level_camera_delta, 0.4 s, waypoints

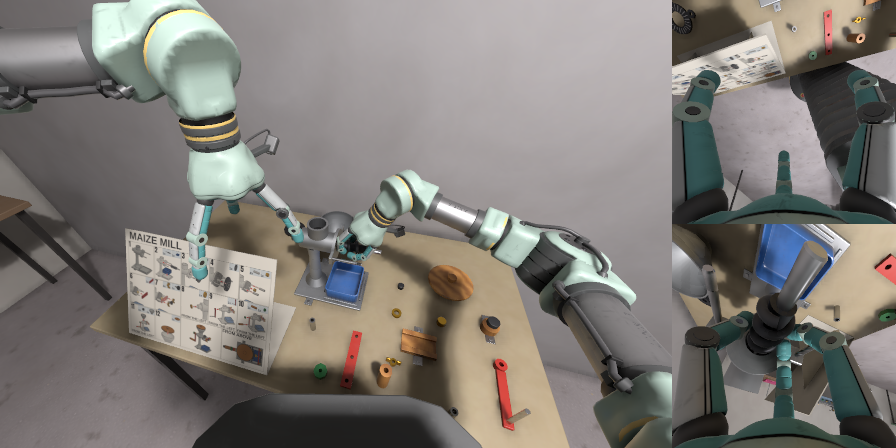R 32 492 467, -44 89 15, -33 0 -94, 29, tips 0 -46 149, 11 4 146, -9 5 146. L -142 267 288, 0 100 0, 100 0 -1, 142, tips 0 82 147, 71 -41 147, -71 -41 147. Base. Camera 1466, 0 65 76, 100 0 0

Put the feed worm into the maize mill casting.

R493500502501500502485t500516498i498492497m503488496 L500500500500500500500 B500500500
